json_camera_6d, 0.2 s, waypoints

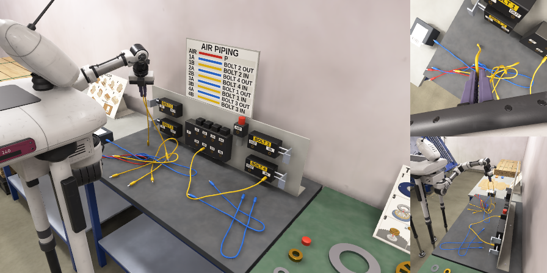R -301 -208 1452, -7 68 73, 100 0 9, 5. Base. Camera 1705, 4 -89 -46
{"arm": {"position": [-0.301, -0.208, 1.452], "rotation": [-0.058, -0.729, 0.682, 0.996, 0.003, 0.087], "gripper": 0.005}, "base": [0.000, 0.000, 0.000]}

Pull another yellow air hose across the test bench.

{"arm": {"position": [-0.299, -0.210, 1.409], "rotation": [0.045, -0.743, 0.668, 0.999, 0.050, -0.011], "gripper": 0.000}, "base": [0.000, 0.000, 0.000]}
